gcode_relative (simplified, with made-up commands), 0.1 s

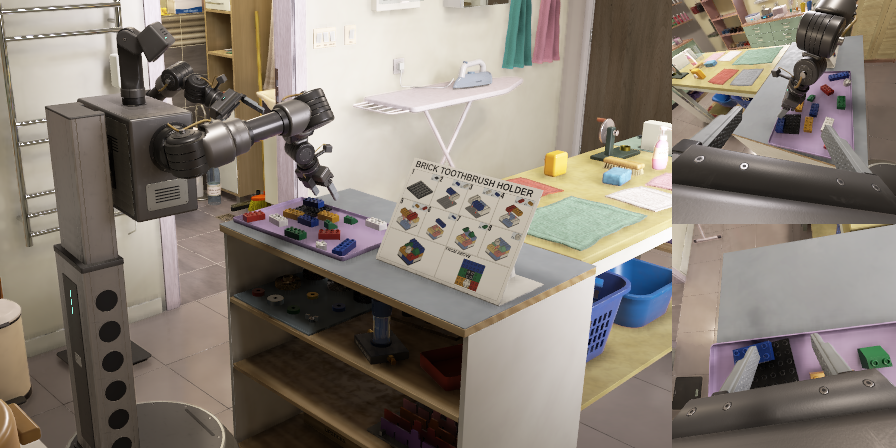R 664 -20 65, 57 14 -81, 24 -97 0, 72. L 506 167 291, 49 -75 -44, -85 -32 -42, 110. Base. Camera -842 -2090 870, 56 75 -33, 80 -60 0

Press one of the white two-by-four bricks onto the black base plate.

T1 G91 G1 X3.6 Y-23.7 Z-0.4 A-0.1 B-0.4 C-1.1 S72.2
